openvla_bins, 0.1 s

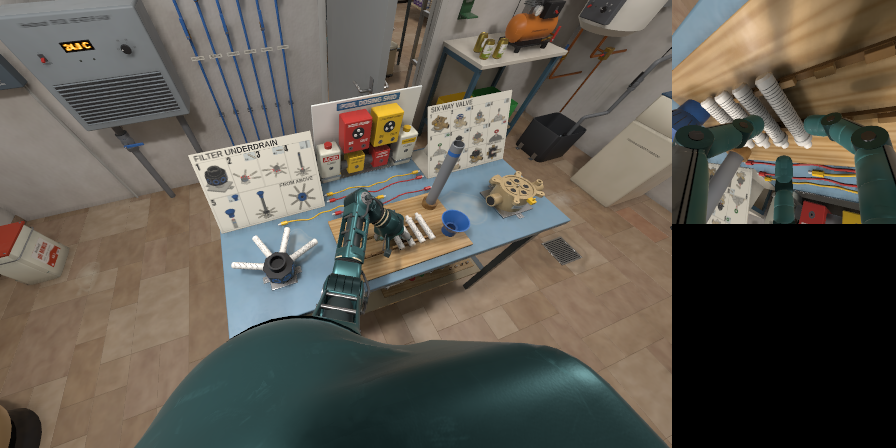R 204 28 845, 38 24 89, -77 -46 45, 45, tips 0 -31 153, 27 15 152, -27 15 153. Base. Head -26 55. Camera 1639, 0 -57 -82

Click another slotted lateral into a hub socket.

131 130 134 128 128 128 77 128 128 128 128 128 128 128 128 128 128 128 128 128 128
